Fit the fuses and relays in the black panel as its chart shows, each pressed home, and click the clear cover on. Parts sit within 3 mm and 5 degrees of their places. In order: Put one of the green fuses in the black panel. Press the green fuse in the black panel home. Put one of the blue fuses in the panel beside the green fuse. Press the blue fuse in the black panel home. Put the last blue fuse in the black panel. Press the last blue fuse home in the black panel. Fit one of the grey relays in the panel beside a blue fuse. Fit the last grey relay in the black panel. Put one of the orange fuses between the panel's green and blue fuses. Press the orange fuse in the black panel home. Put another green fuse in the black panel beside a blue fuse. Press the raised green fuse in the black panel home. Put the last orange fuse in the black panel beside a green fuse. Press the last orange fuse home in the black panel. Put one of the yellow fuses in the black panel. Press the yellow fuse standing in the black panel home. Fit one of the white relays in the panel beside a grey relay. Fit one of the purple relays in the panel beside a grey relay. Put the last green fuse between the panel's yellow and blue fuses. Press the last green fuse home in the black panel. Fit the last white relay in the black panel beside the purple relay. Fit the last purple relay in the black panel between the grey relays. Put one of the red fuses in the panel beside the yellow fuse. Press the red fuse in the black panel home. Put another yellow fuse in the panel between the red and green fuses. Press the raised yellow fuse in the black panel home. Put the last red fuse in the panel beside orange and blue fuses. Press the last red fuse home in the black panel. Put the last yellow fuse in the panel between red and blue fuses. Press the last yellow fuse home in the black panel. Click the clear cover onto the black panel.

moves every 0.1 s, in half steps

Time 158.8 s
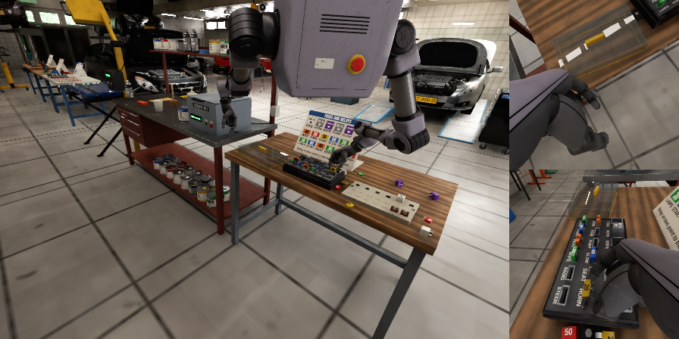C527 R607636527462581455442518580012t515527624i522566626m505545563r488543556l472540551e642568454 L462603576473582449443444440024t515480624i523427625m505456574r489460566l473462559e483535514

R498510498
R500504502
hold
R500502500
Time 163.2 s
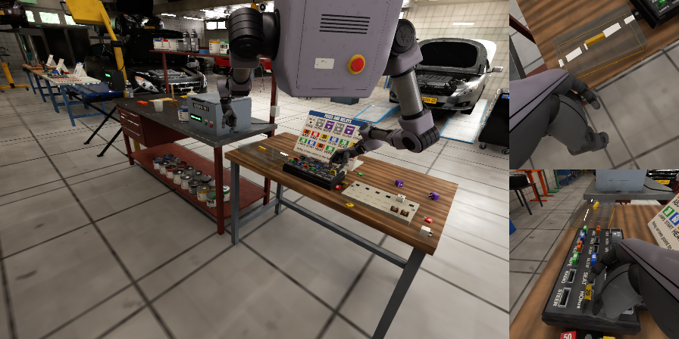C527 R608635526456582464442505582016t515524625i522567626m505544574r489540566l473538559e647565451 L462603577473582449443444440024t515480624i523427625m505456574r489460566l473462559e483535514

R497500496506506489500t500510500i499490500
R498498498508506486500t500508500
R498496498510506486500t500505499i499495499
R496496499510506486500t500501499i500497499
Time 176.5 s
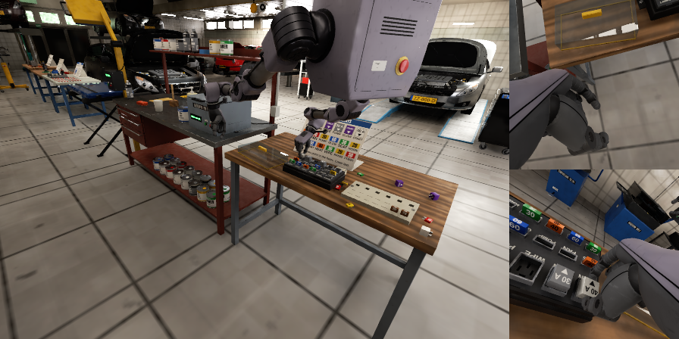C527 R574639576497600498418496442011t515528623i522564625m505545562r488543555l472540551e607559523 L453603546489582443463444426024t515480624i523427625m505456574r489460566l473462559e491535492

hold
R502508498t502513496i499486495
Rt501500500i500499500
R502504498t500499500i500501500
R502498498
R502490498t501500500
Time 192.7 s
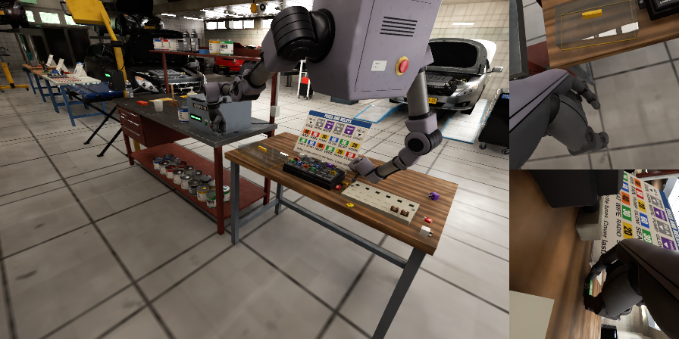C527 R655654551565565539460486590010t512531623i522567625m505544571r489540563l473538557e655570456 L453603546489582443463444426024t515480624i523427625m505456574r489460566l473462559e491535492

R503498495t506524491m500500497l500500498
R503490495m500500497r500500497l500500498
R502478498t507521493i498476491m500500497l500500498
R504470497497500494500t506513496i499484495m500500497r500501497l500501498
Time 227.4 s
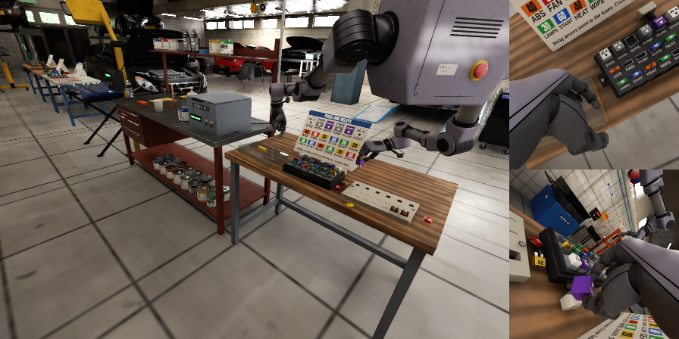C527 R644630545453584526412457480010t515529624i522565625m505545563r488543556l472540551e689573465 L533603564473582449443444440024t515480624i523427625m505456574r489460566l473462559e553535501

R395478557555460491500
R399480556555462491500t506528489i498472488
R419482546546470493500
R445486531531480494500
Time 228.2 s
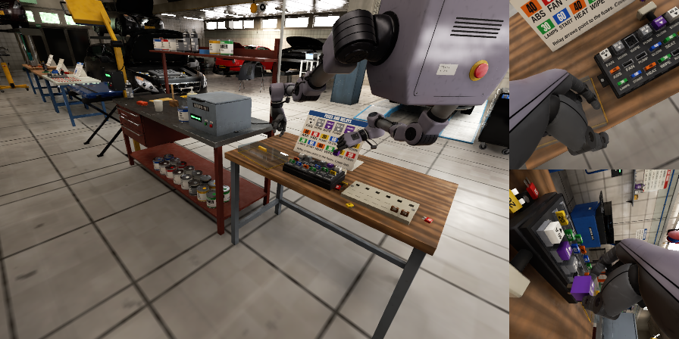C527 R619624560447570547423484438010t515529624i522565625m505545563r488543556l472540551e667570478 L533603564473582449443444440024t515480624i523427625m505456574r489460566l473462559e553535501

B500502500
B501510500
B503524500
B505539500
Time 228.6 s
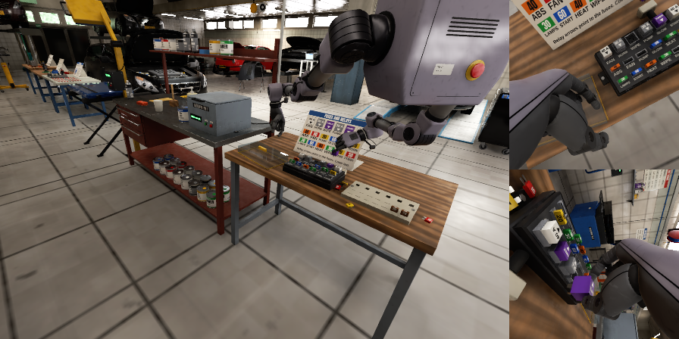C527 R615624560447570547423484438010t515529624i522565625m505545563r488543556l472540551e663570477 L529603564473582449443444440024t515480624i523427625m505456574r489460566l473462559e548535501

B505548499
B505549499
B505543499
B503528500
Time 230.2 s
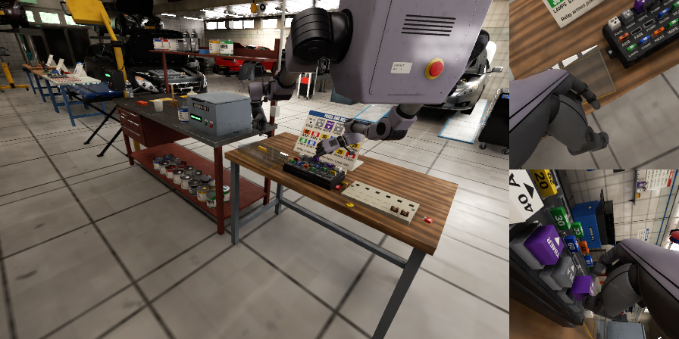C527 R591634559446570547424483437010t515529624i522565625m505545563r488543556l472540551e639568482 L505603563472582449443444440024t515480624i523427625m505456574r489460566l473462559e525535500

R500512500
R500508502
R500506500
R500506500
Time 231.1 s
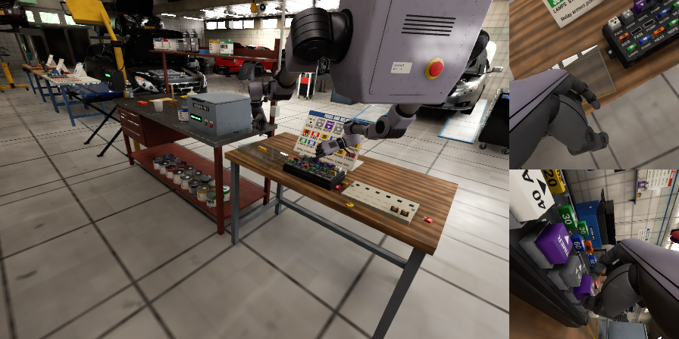C527 R591636560446570547424483437010t514530624i522565625m505545563r488543556l472540551e639566485 L505603563472582449443444440024t515480624i523427625m505456574r489460566l473462559e525535500

R500514500
R500516498
R500518498
R500520498
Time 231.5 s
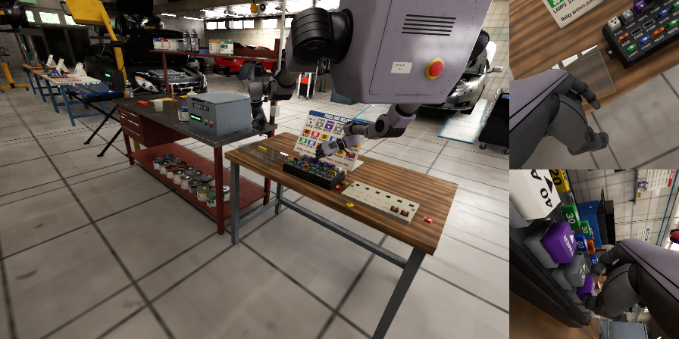C527 R591638560446570547424483437009t513531623i522566625m505545563r488543556l472540551e638566486 L505603563472582449443444440024t515480624i523427625m505456574r489460566l473462559e525535500

Rt505528489i498471487
Rt505529488
Ri497470486
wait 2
Rt503515496i499484495
R498508500t500499500i500499500
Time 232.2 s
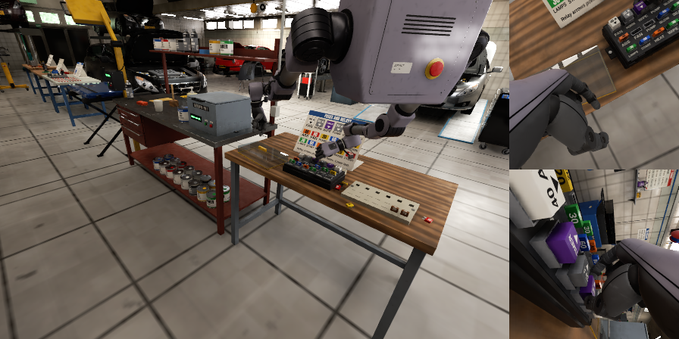C527 R591639560446570547424483437009t512531623i522566625m505545563r488543556l472540551e638565486 L505603563472582449443444440024t515480624i523427625m505456574r489460566l473462559e525535500

R498504498i500501500
R498498498t500499500
R498488500t501500500
R500480500t501500500i500501500
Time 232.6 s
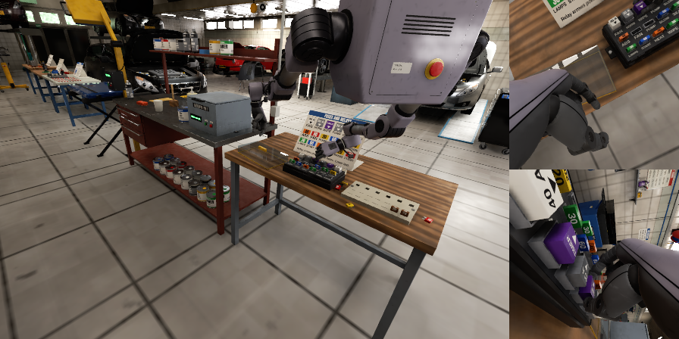C527 R591638559446570547424484437013t512528624i522568625m505545563r488543556l472540551e638566485 L505603563472582449443444440024t515480624i523427625m505456574r489460566l473462559e525535500

R500470500t500498500i500503500
R502462498496502501500
R513458485474512503500t501496500i500501500m500499505r500498504l500499504
R529460472452524503500t502496500m500498507r500499505l501498505
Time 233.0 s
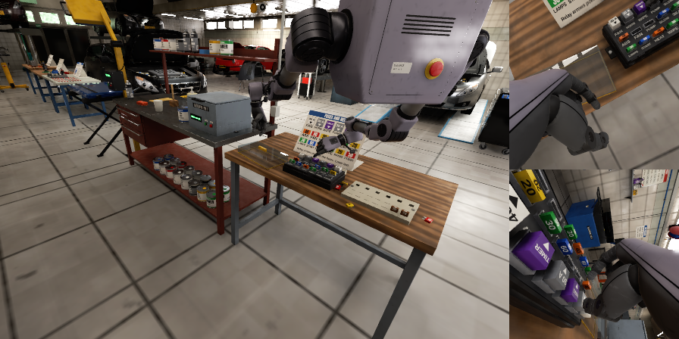C527 R592630558448574543422478442016t512526624i523571625m505544564r488542556l472540552e640569480 L505603563472582449443444440024t515480624i523427625m505456574r489460566l473462559e525535500

R540470462438530504500t502497501m500499508r500499505l501498506
R541478458430534505500m500500506r500499506l500499505
R543486457425536504500m500501504
R543490459425534504500t501500500r500499504l500500502
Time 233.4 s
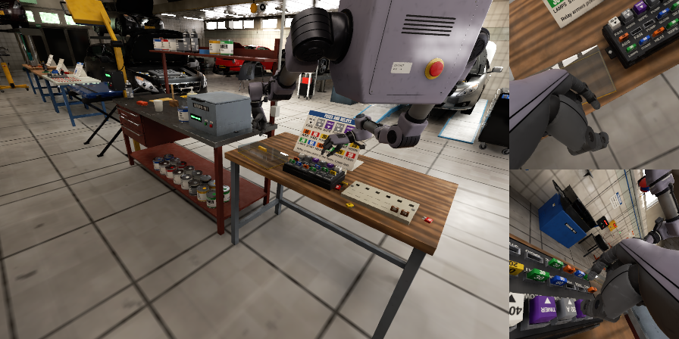C527 R601625548453587513412456481019t514523624i523570625m505543573r489540564l473538558e648572473 L505603563473582449443444440024t515480624i523427625m505456574r489460566l473462559e525535500

R543492461428534506500m500500501
R545494459425534504500m500500501
R545498457425534504500
R545500459427534504500
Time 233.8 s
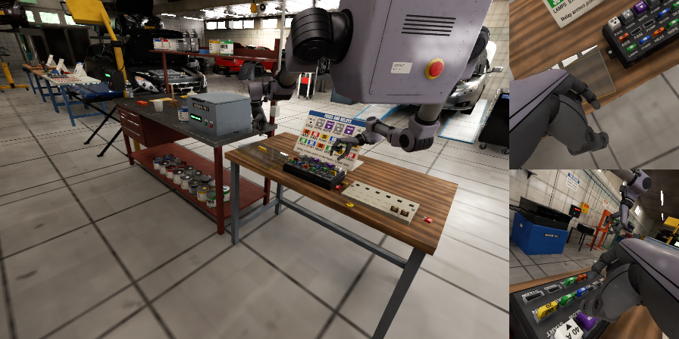C527 R611624538449583477415456530019t515523624i523570625m505544574r489540566l473538559e658573467 L505603563473582449443444440024t515480624i523427625m505456574r489460566l473462559e525535500

R547500458428532506500
R547502456428532506500
R545504457427532504500
R544506455427532504500
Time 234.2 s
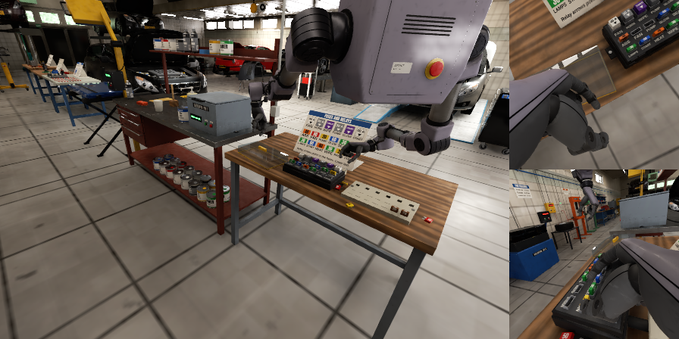C527 R621623527438561451429481567019t515523624i523570625m505544574r489540566l473538559e669572460 L505603563473582449443444440024t515480624i523427625m505456574r489460566l473462559e525535500

R546508453425532504500
R548508452426530506500
R548508452428530506500
R546508451427530504500
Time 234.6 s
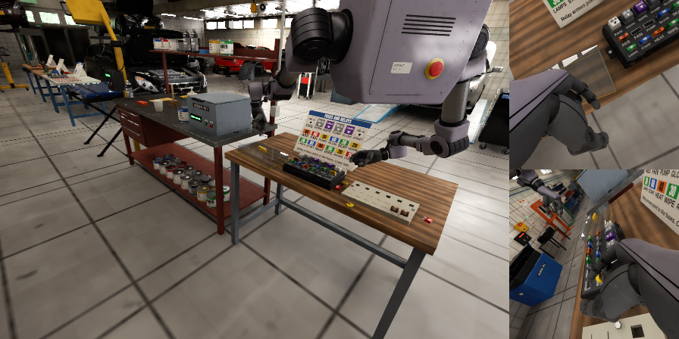C527 R630623516423527442447522582019t515523624i523570625m505544574r489540566l473538559e678570452 L505603563473582449443444440024t515480624i523427625m505456574r489460566l473462559e525535500

R547510446425532504500
R549510446425532504500
R547510446426530506500
R547510446426530506500
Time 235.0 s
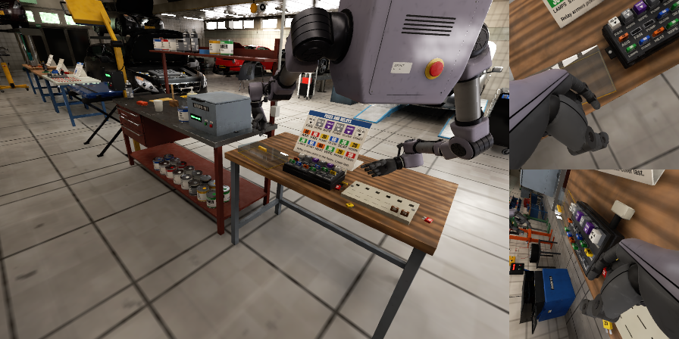C527 R640624505410494457463564567019t515523624i523570625m505544574r489540566l473538559e688566441 L505603563473582449443444440024t515480624i523427625m505456574r489460566l473462559e525535500

R546510444426530506500
R546510444426530506500
R544508443428530508500
R544508443426530508500
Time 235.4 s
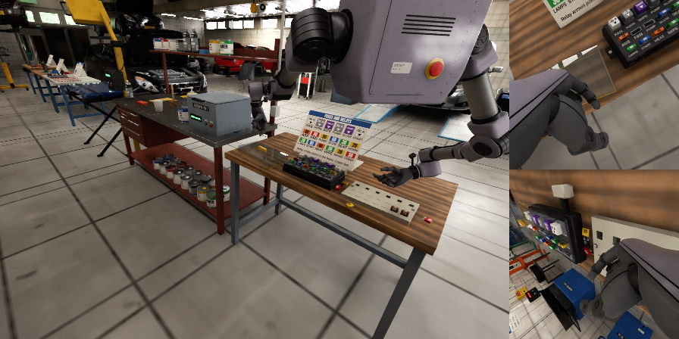C527 R650625494404474488471591530019t515523624i523570625m505544574r489540566l473538559e696559431 L505603563473582449443444440024t515480624i523427625m505456574r489460566l473462559e525535500

R546508440424530506500
R544508443428530508500
R542508443428530508500
R542508443426530508500
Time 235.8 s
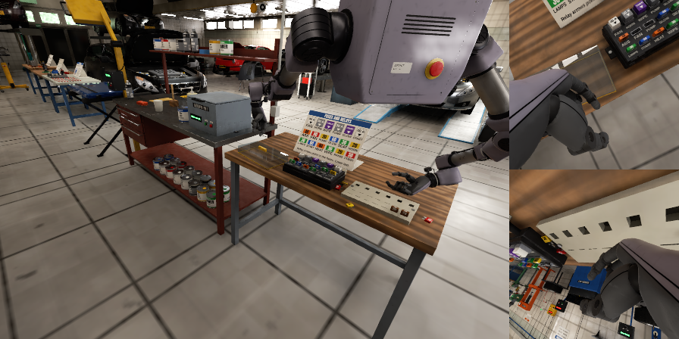C527 R660627483408472527467593484019t515523624i523570625m505544574r489540566l473538559e703551423 L505603563473582449443444440024t515480624i523427625m505456574r489460566l473462559e525535500

R544508443426530508500
R544508443427530510500
R542506443429530510500
R542506443429530510500
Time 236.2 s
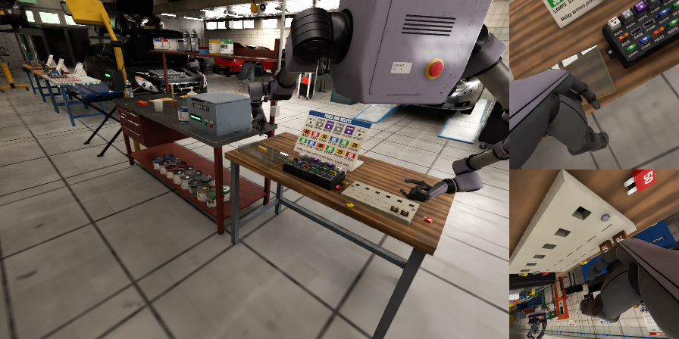C527 R670629471420491559453570446019t515523624i523570625m505544574r489540566l473538559e709542417 L505603563473582449443444440024t515480624i523427625m505456574r489460566l473462559e525535500

R542508445429532510500
R543510447427532510500
R541510449429530512500
R542512451431532511500
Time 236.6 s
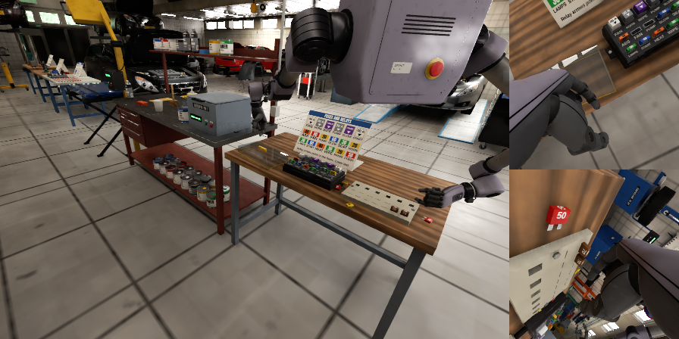C527 R680632460435523573434530432019t515523624i523570625m505544574r489540566l473538559e713536415 L505603563473582449443444440024t515480624i523427625m505456574r489460566l473462559e525535500

R541518449429532512500
R540522452431530511500
R530524464445524511500
R522526475463518507500
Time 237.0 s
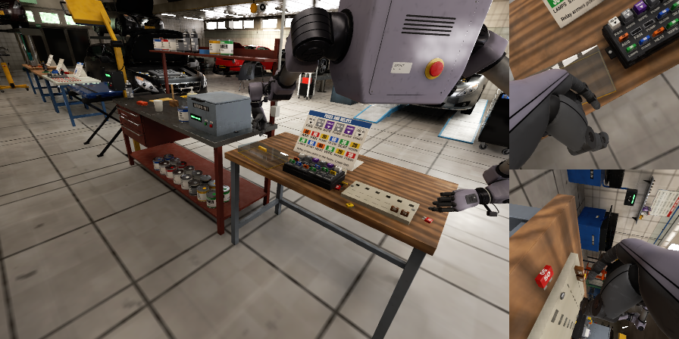C527 R689638450448554567418492443019t515523624i523570625m505544574r489540566l473538559e712537414 L505603563473582449443444440024t515480624i523427625m505456574r489460566l473462559e525535500

R510518488480510504500
hold
hold
hold
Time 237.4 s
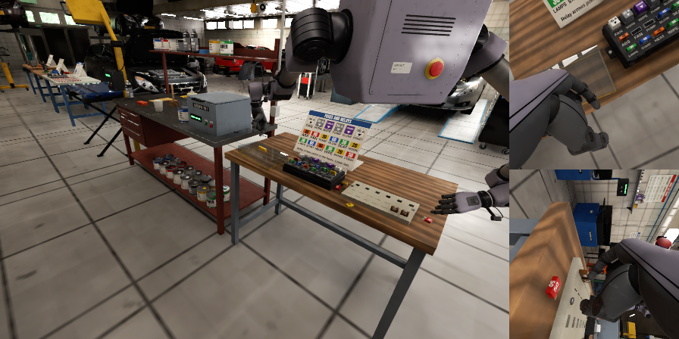C527 R690641448450559564416485448019t515523624i523570625m505544574r489540566l473538559e711539415 L505603563472582449443444440024t515480624i523427625m505456574r489460566l473462559e525535500

R502524500500500498500t500497500i500503500
R502546502
R499550504
R498542502
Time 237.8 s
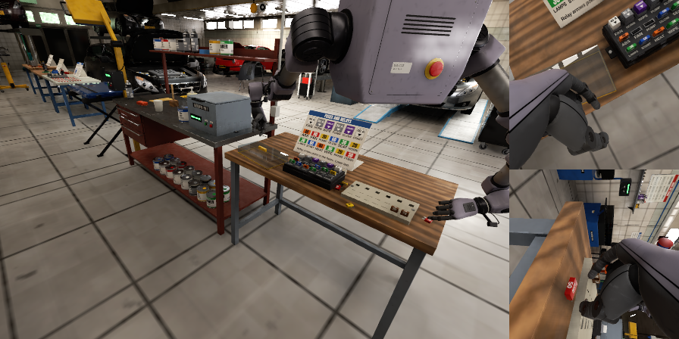C527 R690649448450559564416486448023t515520624i523573625m505544574r489540566l473538559e705547418 L505603563472582449443444440024t515480624i523427625m505456574r489460566l473462559e525535500

R500534500
R500526500
R502520500
R500514500
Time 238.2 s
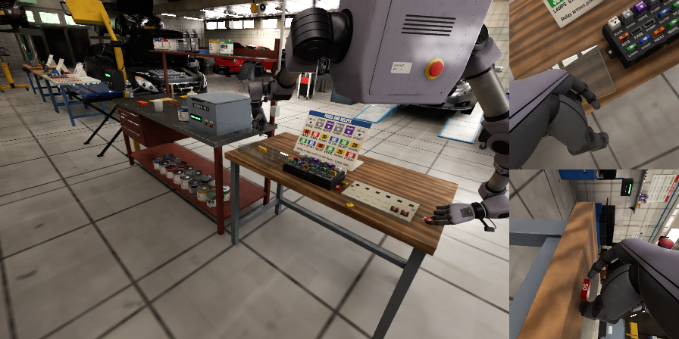C527 R690654448450559564416486448023t514521624i523573625m505544574r489540566l473538559e700555424 L505603563472582449443444440024t515480624i523427625m505456574r489460566l473462559e525535500

R500508500
Rt502499500
hold
Rt502498500
Rt502501501
Rt502504500i500496500
Rt502508500i499492500
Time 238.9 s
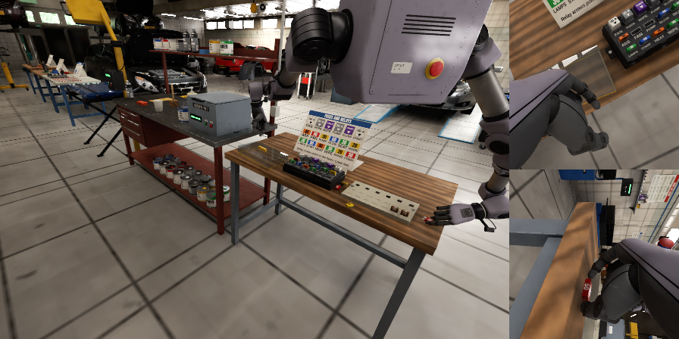C527 R691654448450559564416486448022t513521624i523573625m505544574r489540566l473538559e699555426 L505603563472582449443444440024t515480624i523427625m505456574r489460566l473462559e525535500

Rt502505500i499489500
Rt501504500i499492500
Rt500503500i499493499
Ri499492499
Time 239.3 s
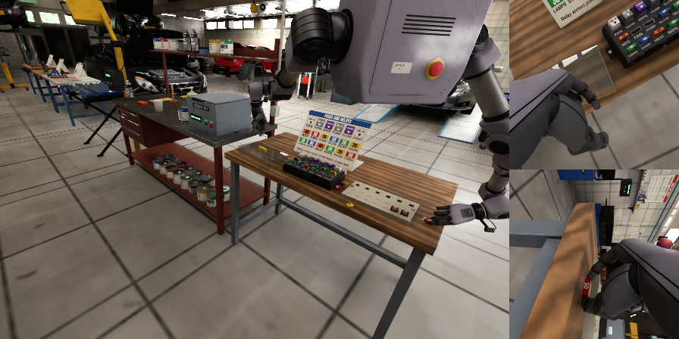C527 R690654448450559564416485448014t514527624i523570627m505544574r489540566l473538559e699555426 L505603563472582449443444440024t515480624i523427625m505456574r489460566l473462559e525535500

Rt500501500i499494499
Rt502508498i499485496m500500499r500500499l500500499
Rt503519494i498475491m500500497r500500497l500500497
Rt503526490i497468487
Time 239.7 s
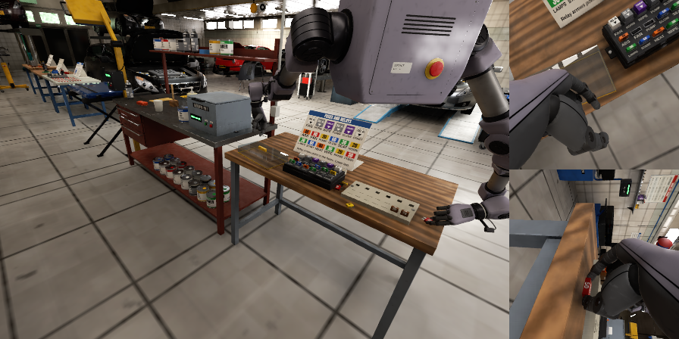C527 R690654448450559563416485448011t515530624i522568626m505544573r489540565l473538558e699556426 L505603563472582449443444440024t515480624i523427625m505456574r489460566l473462559e525535500

Rm500500497r500500497l500500498
Rm500500497r500500497l500500498
R503498504t506523492m500500497l500500498
R501490504m500500497r500500497l500500498
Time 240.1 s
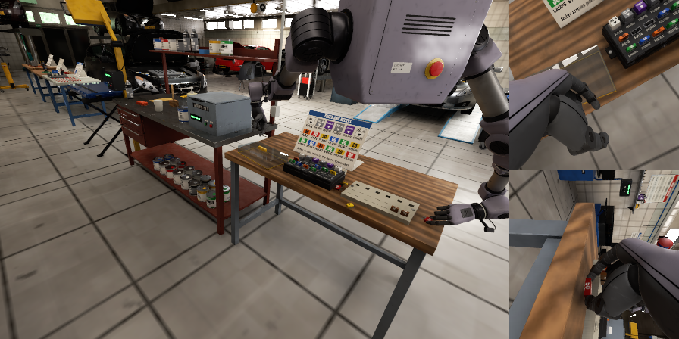C527 R690654448450559564416485448009t511531623i522567626m505544569r489540561l473538555e700555425 L505603563472582449443444440024t515480624i523427625m505456574r489460566l473462559e525535500

R500478502t507521493i498474490m500500497l500501498
R501468504502496498500t507513496i499483494m500500497r500501497l500501498
R503460526502476498500t506508498i499489497m500500497r500501497l500501498
R502454553503452495500m500500497l500501498
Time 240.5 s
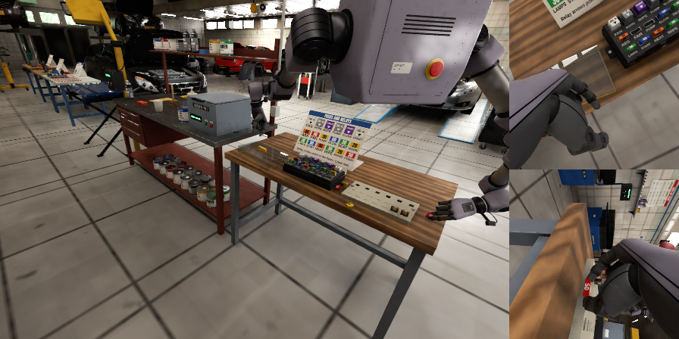C527 R690648450446560560420487442011t514528624i522566626m505544565r488541557l473539553e706547420 L505603563472582449443444440024t515480624i523427625m505456574r489460566l473462559e525535500

R500452573506436491500t503512497i499488497m500501498r500501499
R499454578510430486500t502514496i499487496r500502499l500501499
R499458578513430481500t502517495i498483495m500501499
R497458578516432477500t503520494i499480493
